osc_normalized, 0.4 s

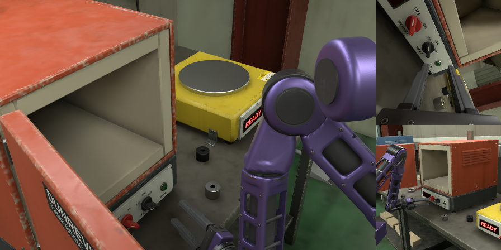R 300 379 81, 89 45 -4, 25 -43 87, 37. Camera -319 457 741, 82 -13 -56, -16 -99 0

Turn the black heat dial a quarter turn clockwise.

[0.029, 0.036, -0.013, 0.001, -0.001, 0.081, 0.15]
